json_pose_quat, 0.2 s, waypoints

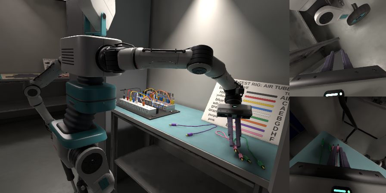R 364 -611 898, -52 -37 -77, -50 86 -7, 12. L 63 372 513, 49 -19 -85, -77 36 -52, 30. Base. Camera -325 -834 1207, 65 73 -21, 75 -65 5
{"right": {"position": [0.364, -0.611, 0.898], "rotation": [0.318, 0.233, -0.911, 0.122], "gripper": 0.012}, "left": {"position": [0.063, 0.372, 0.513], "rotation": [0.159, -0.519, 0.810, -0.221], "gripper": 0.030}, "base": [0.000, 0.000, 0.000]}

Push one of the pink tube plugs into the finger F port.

{"right": {"position": [0.375, -0.609, 0.905], "rotation": [0.255, 0.206, -0.938, 0.115], "gripper": 0.000}}
